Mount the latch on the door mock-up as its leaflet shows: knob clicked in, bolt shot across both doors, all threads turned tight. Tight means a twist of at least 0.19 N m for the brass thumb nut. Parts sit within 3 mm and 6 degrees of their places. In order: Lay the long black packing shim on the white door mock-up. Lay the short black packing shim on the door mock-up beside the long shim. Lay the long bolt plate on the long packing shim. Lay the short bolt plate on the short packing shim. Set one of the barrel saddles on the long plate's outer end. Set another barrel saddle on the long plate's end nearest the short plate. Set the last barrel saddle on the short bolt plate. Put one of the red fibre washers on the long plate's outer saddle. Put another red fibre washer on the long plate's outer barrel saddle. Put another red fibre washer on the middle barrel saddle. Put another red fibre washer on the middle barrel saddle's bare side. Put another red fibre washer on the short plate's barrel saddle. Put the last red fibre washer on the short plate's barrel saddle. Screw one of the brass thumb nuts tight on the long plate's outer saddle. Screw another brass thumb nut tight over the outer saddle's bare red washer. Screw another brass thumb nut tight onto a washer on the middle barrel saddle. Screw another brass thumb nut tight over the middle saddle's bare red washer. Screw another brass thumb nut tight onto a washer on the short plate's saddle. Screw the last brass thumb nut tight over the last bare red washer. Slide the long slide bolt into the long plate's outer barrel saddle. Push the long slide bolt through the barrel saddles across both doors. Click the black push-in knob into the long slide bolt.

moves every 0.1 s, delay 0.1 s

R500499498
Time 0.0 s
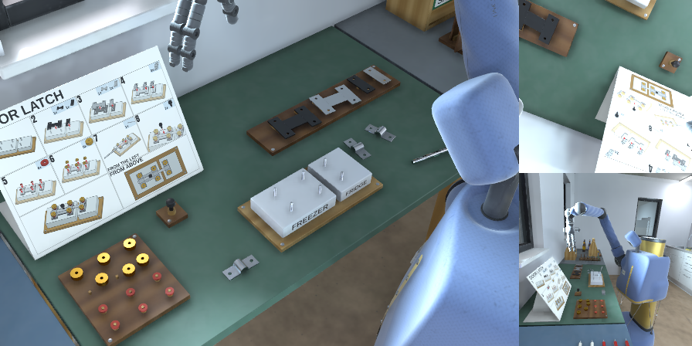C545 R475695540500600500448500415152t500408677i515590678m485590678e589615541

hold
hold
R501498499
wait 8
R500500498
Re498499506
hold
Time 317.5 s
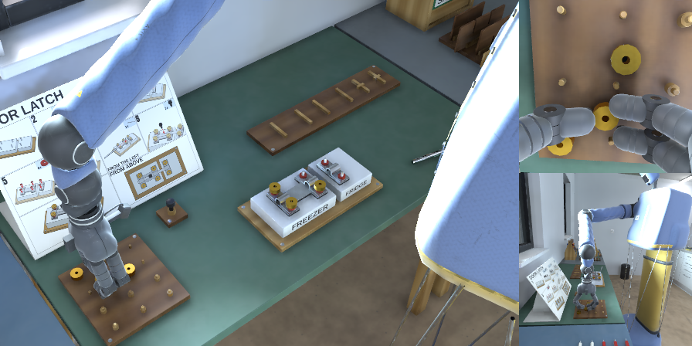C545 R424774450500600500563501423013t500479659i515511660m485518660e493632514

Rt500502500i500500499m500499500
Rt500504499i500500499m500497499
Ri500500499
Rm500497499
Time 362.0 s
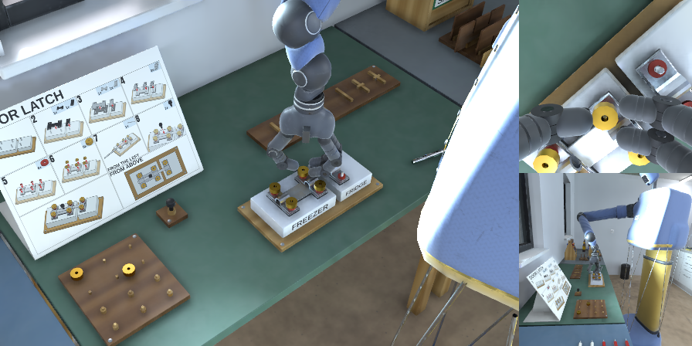C545 R526762513500600500599500489019t500478658i515519660m485520660e573628597

Rm500495500
R500498497t500499501i500496501m500496501
Ri500495500m500495500
Ri500498500m500501500
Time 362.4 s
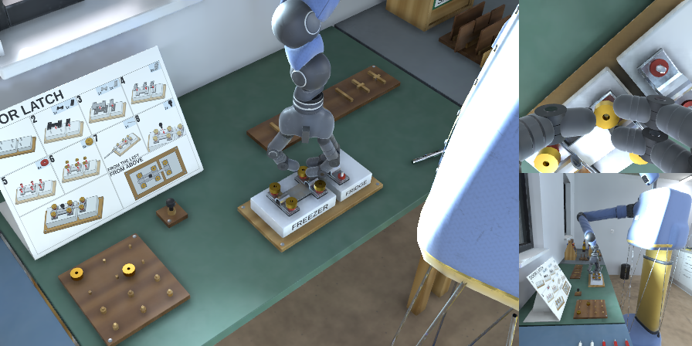C545 R525762513500600500600500490013t500479659i515515660m485515660e573628597

R500499499t500507496i500495497m500496497
R500499499500510500500t500514493i500491494m500492495
R500499499500526500500t500520488i500485491m500486492
R500499499501537500500t500516491i500488493m500489494e505506501
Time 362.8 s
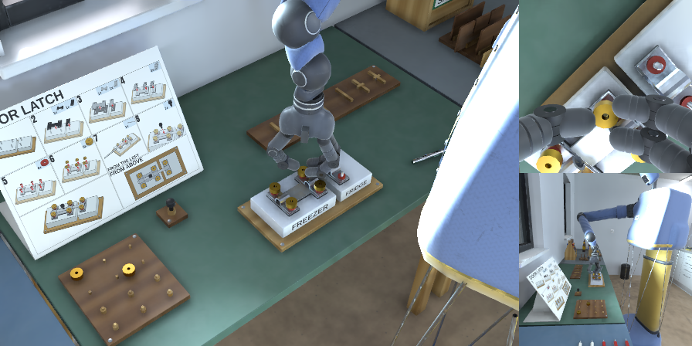C545 R525762513500600500596500473012t500480659i515515661m485515659e574629597

R501499499501541499500t500515491
R501499497500531499500t500515490i500485491m500497499
R502499496500514500500t500515490i500484491m500498500
Ri500484490
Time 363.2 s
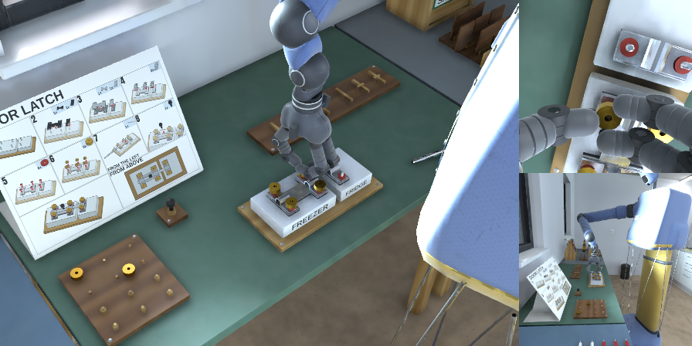C545 R525762514501600500577500436004t500483658i515516661m485503654e575631597

R501499496500500500500t500518489i500480489m500495499
R500499499500500500500t500519489
hold
R501499498
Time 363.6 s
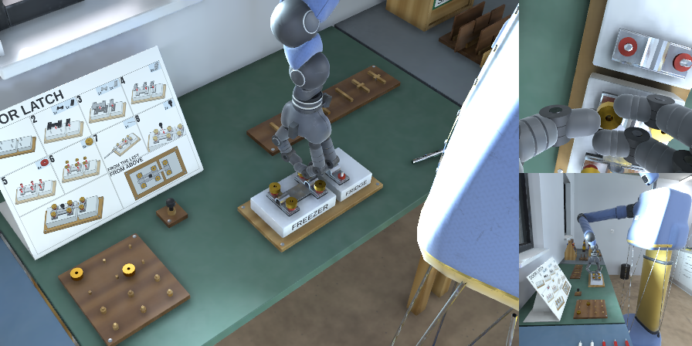C545 R525761514500600500576500436001t500485659i515516661m485500653e575630597

Rt500519488i500477488m500497499
hold
R500499499500500500500
hold
hold
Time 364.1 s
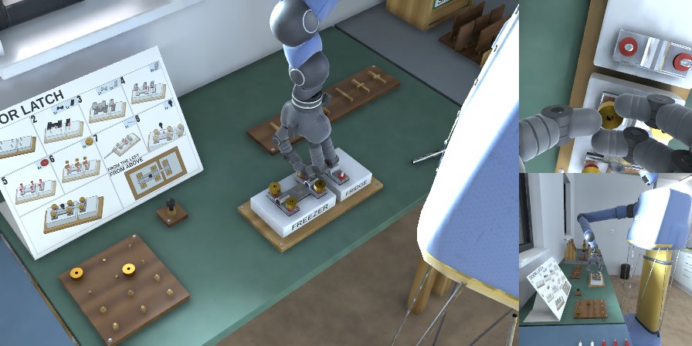C545 R525761514501600500576500435000t500485659i515517662m485499654e575630597

hold
R500499499500500500500
hold
Ri500476486
hold
Rt500513491i500481490m500498499
Rt500505497i500493497m500499499
Rt500499500i500501500m500501500
Rt500498500i500502500m500502500
Rt500496500i500504500m500504500
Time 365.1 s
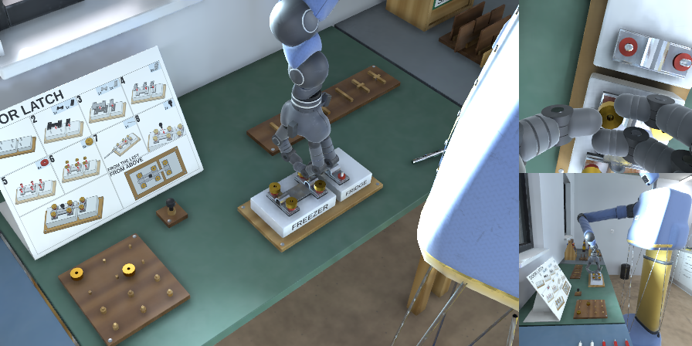C545 R525761514501600500576499435001t500485659i515517662m485500654e575630597

Rt500495500i500505500m500506501
Rt500493500i500507499m500516504
Rt500495499i500502498m500516504
Rm500514504
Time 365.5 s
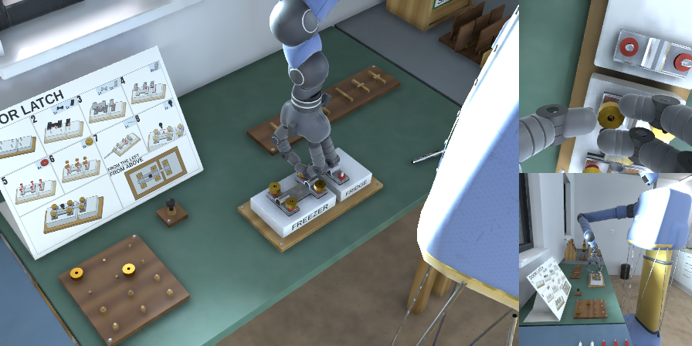C545 R525761514501600500576500435014t500479659i515523662m485510656e575630597

Ri500498499
Rm500504502
hold
hold
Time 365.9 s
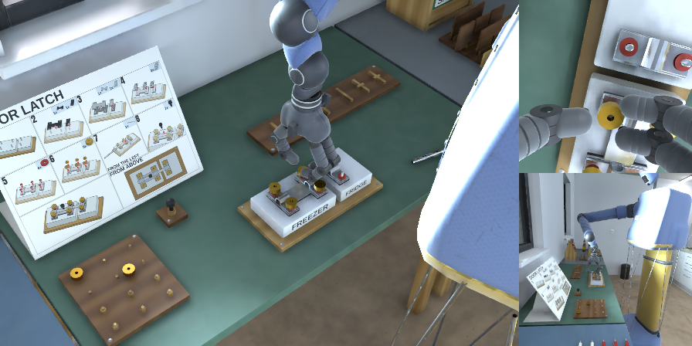C545 R525761514501600500576500435021t500477659i515521660m485520660e575630597

hold
R502500496500482500500t500502499i500499499m500499499
R502500495500466500500t500504499i500497499m500497499
R502500496500459500500t500502500i500498500m500499500e498496500
R501499497500462500500t500504499i500497499m500497499e498493501
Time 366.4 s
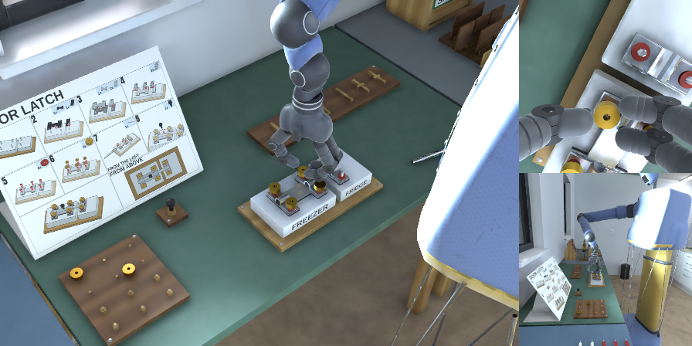C545 R525762513501600500595499470017t500480658i515519660m485519659e574630597

R501499498500476500500t500499501i500495501m500496501
R501499499500490500500i500495500
Rm500496501
Ri500495500m500495500
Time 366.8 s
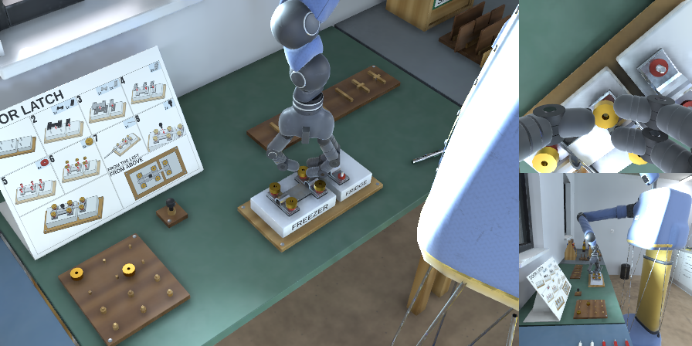C545 R526762513501600500600499492014t500479659i515515660m485515660e573628596

Ri500495500m500495500
R499499499500503500500i500495500m500500499
R499499499500517500500t500507497i500496497m500495497
R499499499500532500500t500514493i500491494m500490494
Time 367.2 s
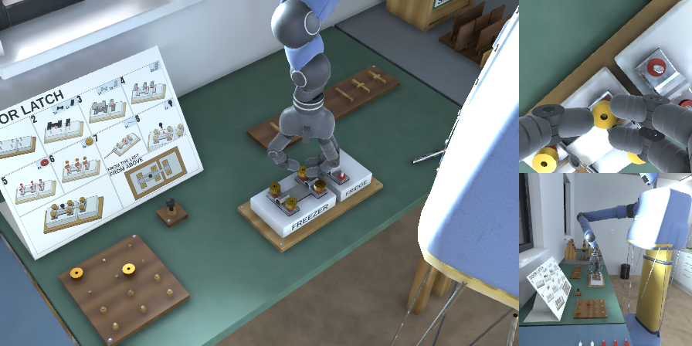C545 R526762513501600500598499482012t500479659i515513661m485515661e574629597

R499499498500540500500t500520488i500486490m500484490e507505502
R499499498501539500500
R499499498501525500500t500520488i500484490m500482490
hold
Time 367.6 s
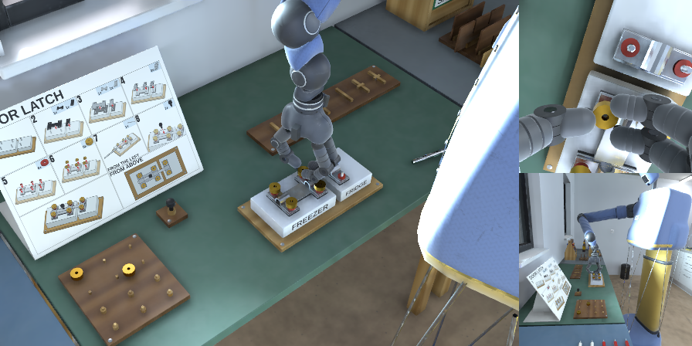C545 R526762513501600500578500437012t500480659i515513661m485515661e575631597

hold
R500499498500500500500
R500499498500504500500
R500499498500520500500
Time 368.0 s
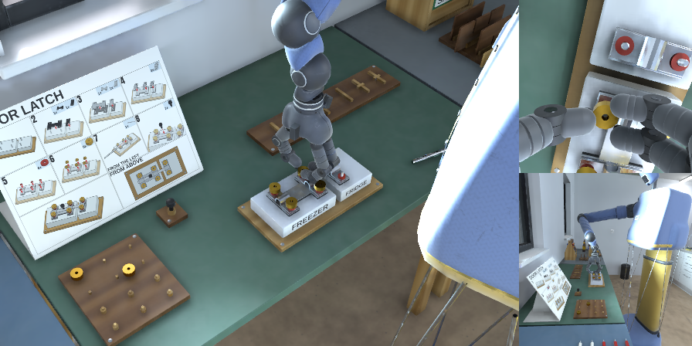C545 R526762513500600500576500435012t500480659i515513661m485515661e575631597

R500500498500538500500e506505501
R499500498500548500500
R499499498500550500500
R499499499500537500500
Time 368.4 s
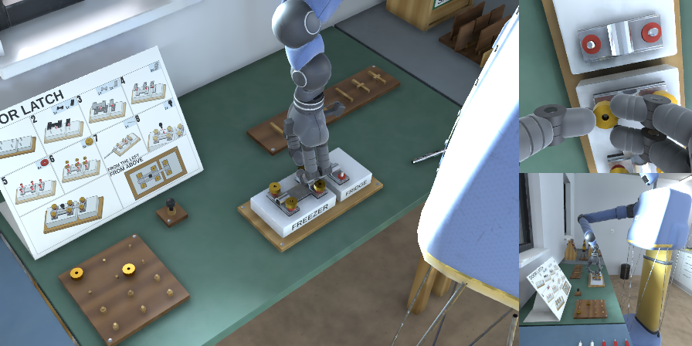C545 R526762513500600500523500403012t500480659i515513661m485515661e578634597

R499499499500517500500
R499499499500505500500
hold
hold
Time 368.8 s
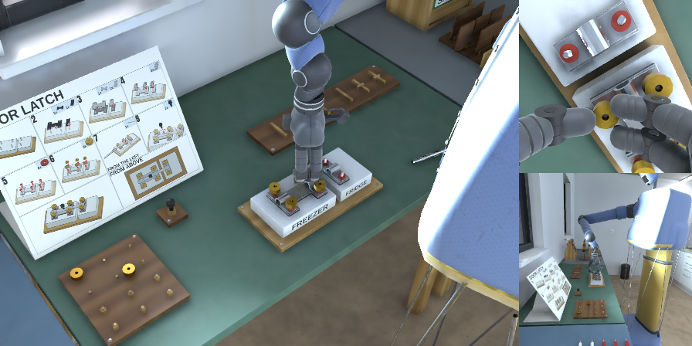C545 R526762513500600500508500400012t500480659i515513661m485515661e578635597

R499500499500512500500e501499500
R499500499500532499500
R499500499500545499500
R499500499500549500500
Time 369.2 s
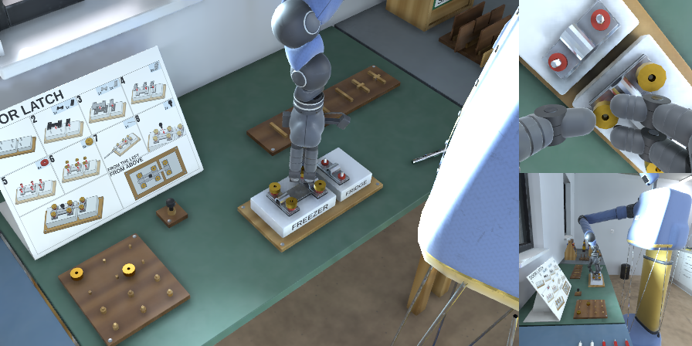C545 R526762513501600500470500405012t500480659i515513661m485515661e579636597

R500499499501544500500e507507501
R500499499500527500500
hold
hold
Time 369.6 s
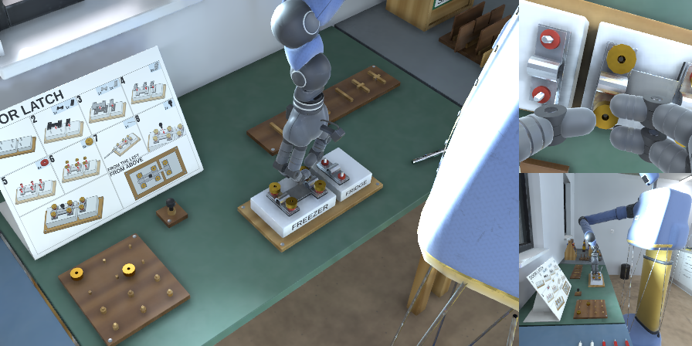C545 R526762513500600500434500425011t500480659i515513661m485515661e580638597

R500500499500520500500e503501500
R499500499501540500500
R500500499500549500500
R500500500500550500500e509507501
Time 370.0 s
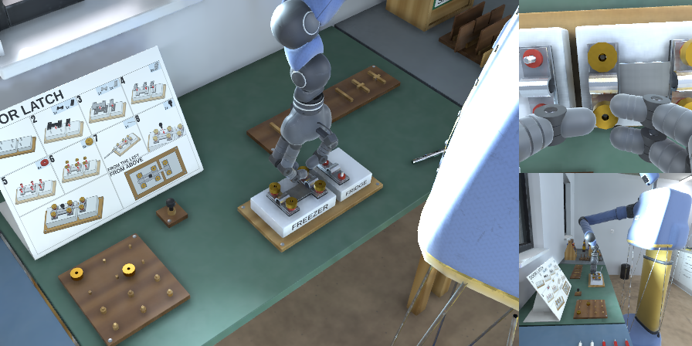C545 R525762513500600500408500461011t500480659i515513661m485515661e581640597

R500500500500538500500
R500499500500518500500
hold
hold
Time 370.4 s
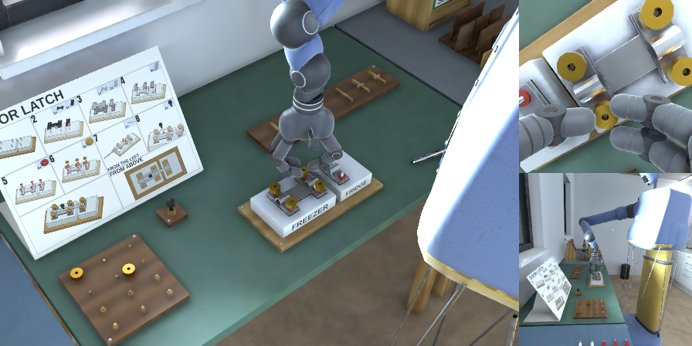C545 R525762513501600500400501494011t500480659i515513661m485515661e581641597

R500500500500507500500
R500500500500513500500
R500499500500516500500
R500499500500515500500
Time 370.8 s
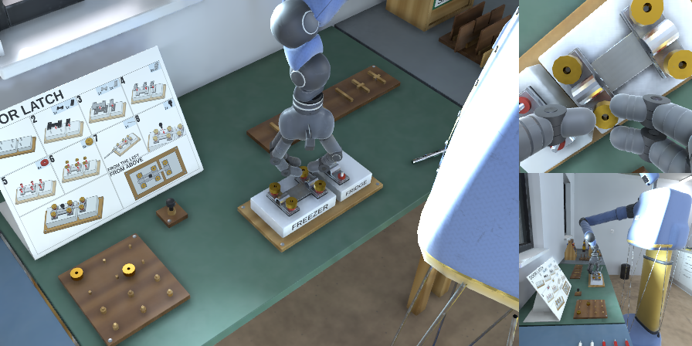C545 R525762513501600500400501508011t500480659i515513661m485515661e582642597

R500500500500510500500
hold
hold
R500499499500500500500
hold
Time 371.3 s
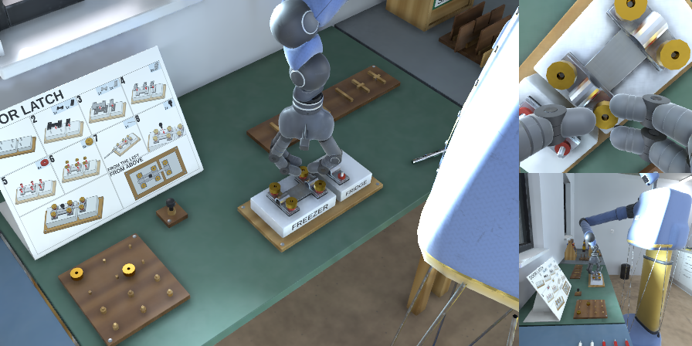C545 R525762513501600500401501516011t500480659i515513661m485515661e582642596

hold
hold
R500499499500500500500
hold
hold
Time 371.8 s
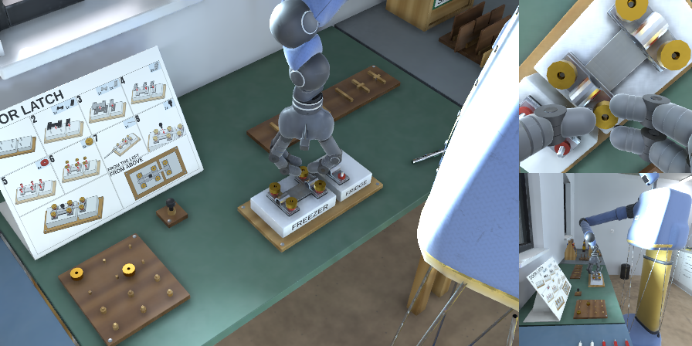C545 R525762513501600500401501515011t500480659i515513661m485515661e582642596

hold
Rt500519488i500486491
R500499499500502501500t500510495i500493496m500491496
R501499499501503501500t500499500i500501500m500499500
Rt500498500i500502500m500502500
Rt500497500i500504500m500503500
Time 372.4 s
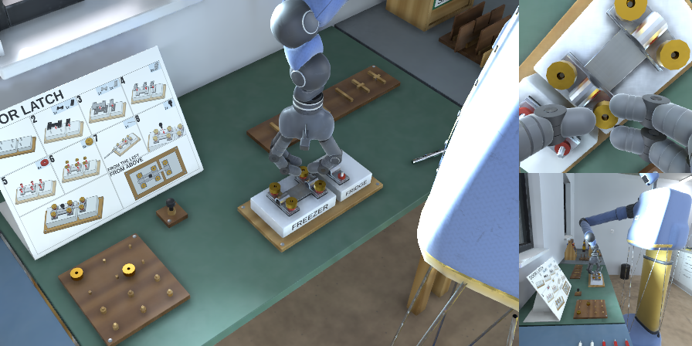C545 R525762513500600501401500517012t500480659i515513661m485515661e582642596

Rt500495500i500505500m500505500
R500499499t500497500i500508500m500505500
Rt500500499i500505499m500503499
hold
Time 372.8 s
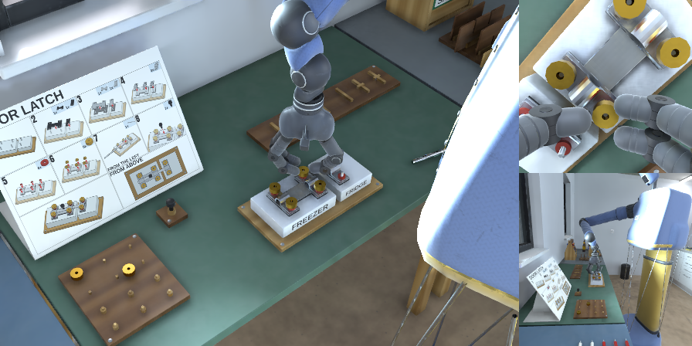C545 R525762513500600500402500517021t500476659i515519661m485520661e582642596

R500497498t500499499i500503499m500503499
R499492498t500499500e497487503
R495486496500498500500m500502500e488478502
R482484489500492500500e475479497
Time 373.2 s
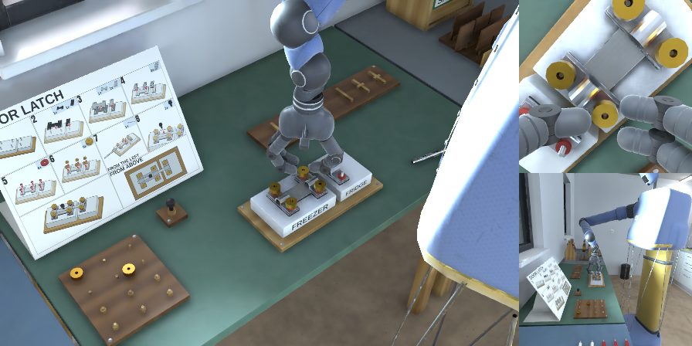C545 R525760513500600500401500517024t500476658i515522660m485523660e579638597

R469486482500485500500e463484490
R459490476500477500500e448478483
R453493474500470500500e445480478
R451495473500466500500e448486475
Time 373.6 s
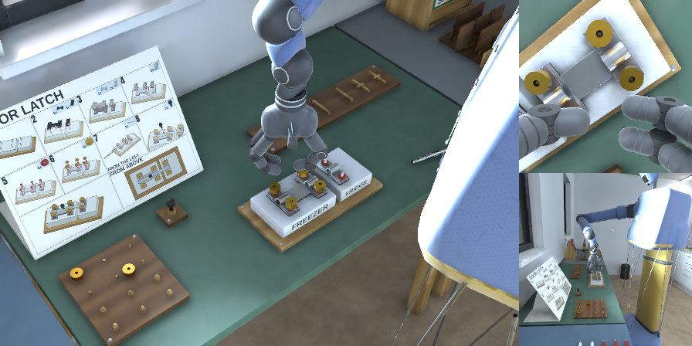C545 R511755506500600500400500491025t500475659i515523660m485523660e558629590

R452497473500465500500e454493474
R453498473500464500500e456495472
R453498473500464500500e458495471
R452499473500464501500e460494470
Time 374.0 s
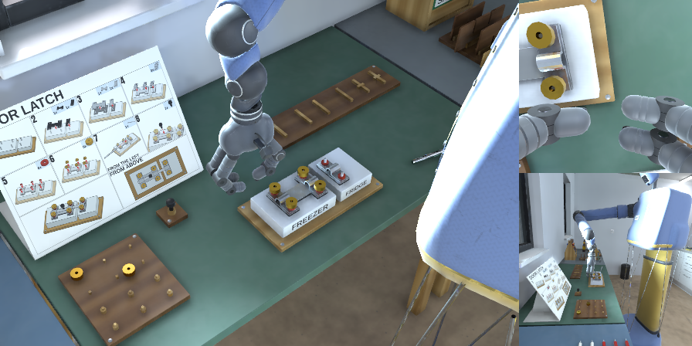C545 R490755495501600500418501443025t500475659i515523660m485523660e538626577

R452499473500464501500e462494469
R452498473500464501500e463493467
R452498473500464501500e463490465
R451499473500464501500e466492465
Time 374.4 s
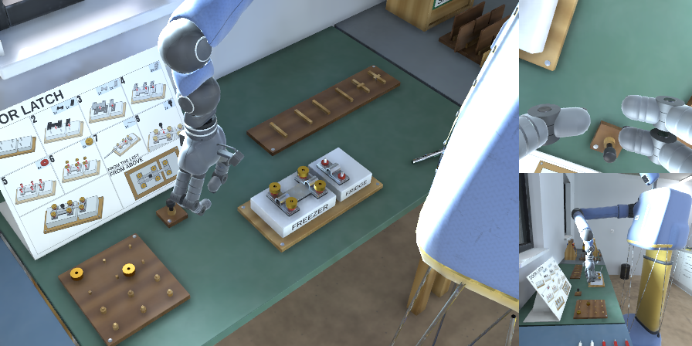C545 R470755484501600500458501409025t500475659i515523660m485523660e521622562

R452498473500465501500e469499464
R452498473500465501500e471500463
R452499473500464501500e469496458
R451500473500464501500e469491455
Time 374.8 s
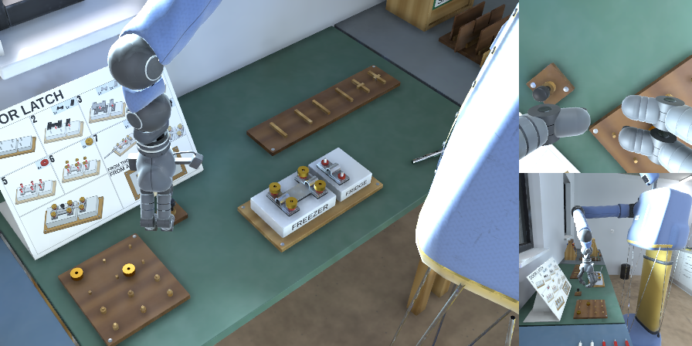C545 R449755473501600500509500400025t500475659i515523660m485523660e507621545

R452501473500464501500
R452503473500464501500
R453505474500464501500
R457511476500464501500
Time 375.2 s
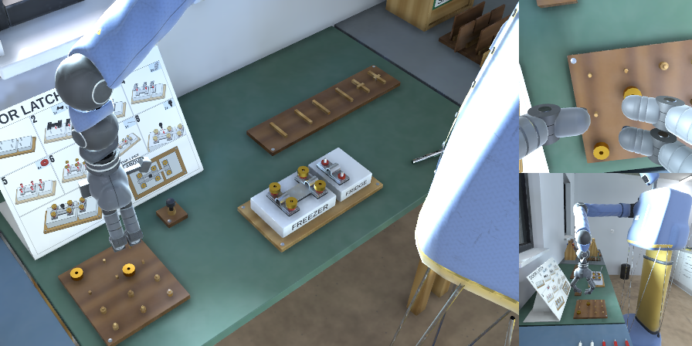C545 R428756462501600500558499419025t500475659i515523660m485523660e495618524

R463516479500465502500e479504448
R472521484500467502500e486509457
R482522489500471502500e493519471
R492519495500480501500e498522484
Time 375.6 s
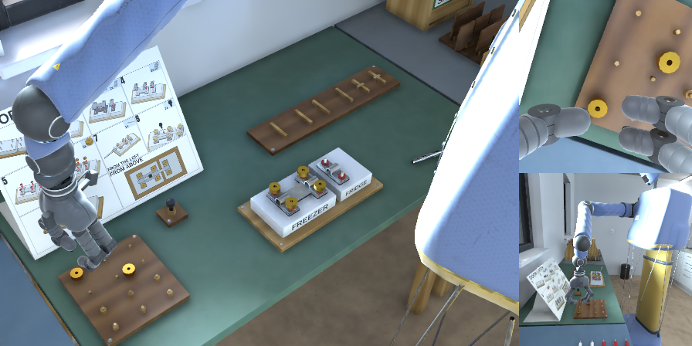C545 R413764454501600500590499456025t500475659i515523660m485523660e489621506

R498514499500488501500
R501507500
R501501500500498501500
hold
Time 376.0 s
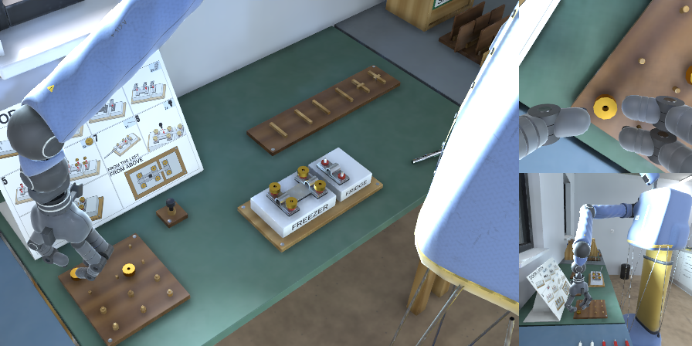C545 R411769453501600500596499471025t500475659i515523660m485523660e489624504

hold
R501499499
hold
R502500500
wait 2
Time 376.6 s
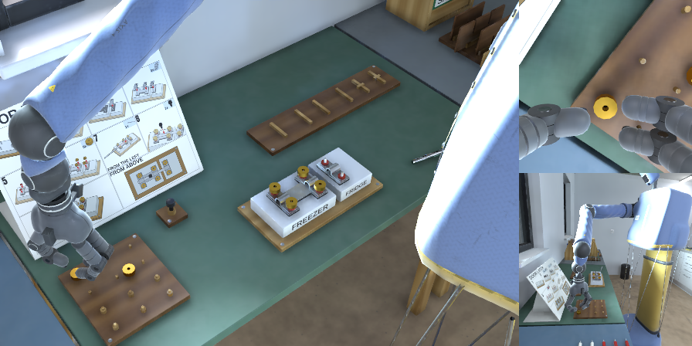C545 R412769454500600500596500472025t500475659i515523660m485523660e489624505

hold
R501501500501504500500
R501503499500507501500
R501506499500507501500
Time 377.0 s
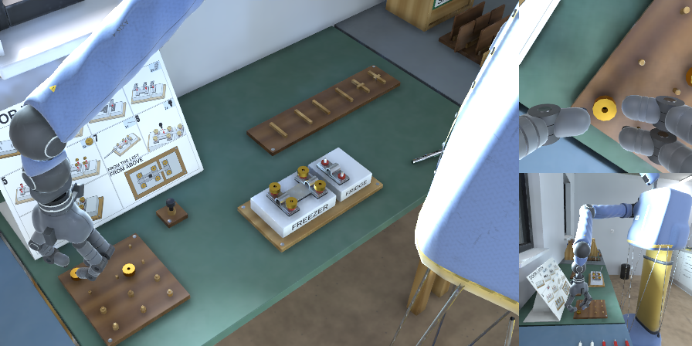C545 R412770454500600501595500468025t500475659i515523660m485523660e489625505

R500506500500505500500
R500506499
R501505499
R501503499
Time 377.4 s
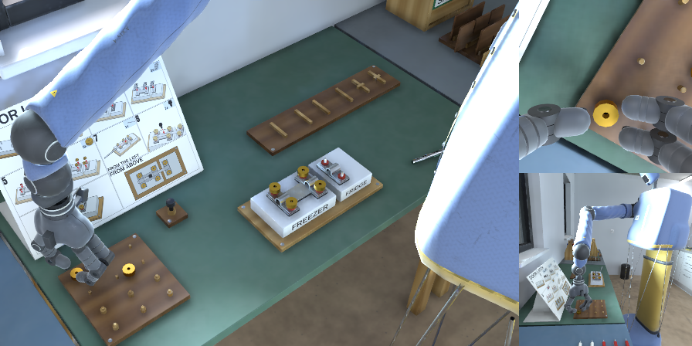C545 R412773454500600500593500463025t500475659i515523660m485523660e489628504

R501501499
hold
Rt500505500i500496500m500496500
Rt500506500i500495500m500495500
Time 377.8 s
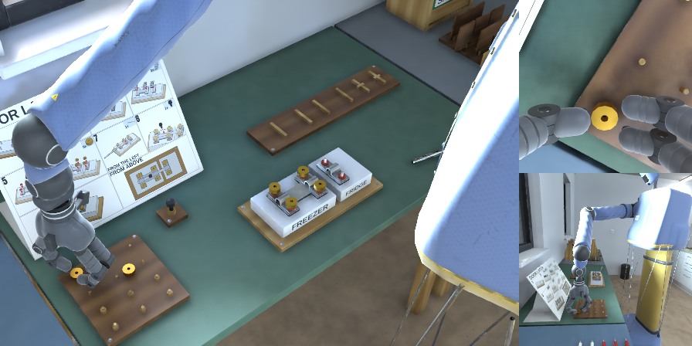C545 R412774454500600500593500463025t500475659i515523660m485523660e489629504

Rm500495500
Rt500504500i500495500m500495500
Rt500498500i500495500m500495500
Ri500495500m500495500
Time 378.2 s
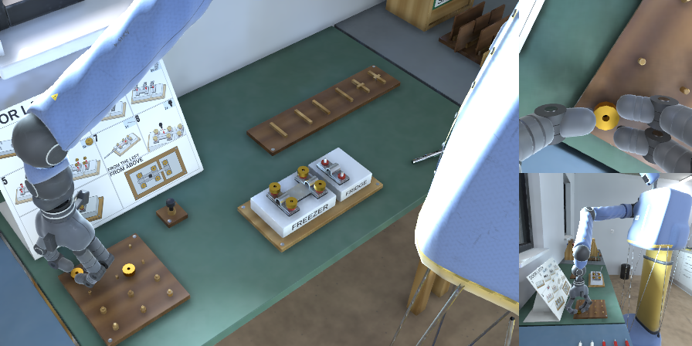C545 R412773454500600500593500463014t500480659i515517660m485517660e489629504

R501499499i500495500m500499500
Ri500495500
Ri500495500m500502500
Rt500503499i500500499m500498499
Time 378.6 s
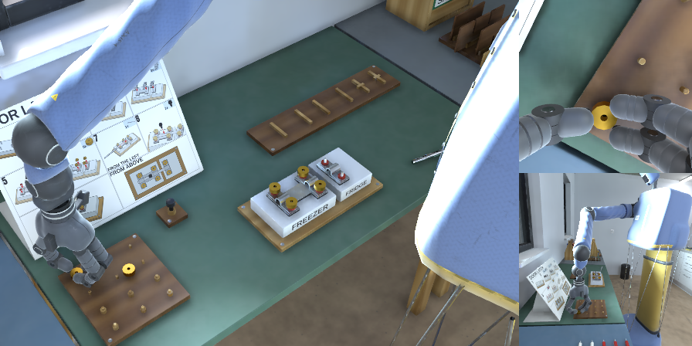C545 R412774454500600500593500463013t500478659i515512660m485515660e489629504

Rt500505498i500499499m500496499
Rt500507497i500498498m500494498
Rt500505498m500495498
Rt500504498i500498499
